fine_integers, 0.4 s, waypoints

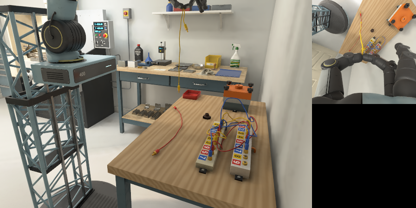R 509 333 1435, 12 -13 -98, 90 43 5, 0, tips 0 -15 158, 30 95 177, 0 5 162, -30 94 177. Base. Camera 751 -767 1350, -31 88 -35, 94 33 0
50863,33318,143485,15922,25050,-670,0,0,-1493,15789,3034,9468,17653,0,453,16199,-3034,9383,17673,0,0,0

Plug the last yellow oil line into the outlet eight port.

50614,33646,143482,15838,25098,-667,0,0,-952,15468,3034,9381,17642,0,-651,15480,-3034,9393,17666,-3,0,-14
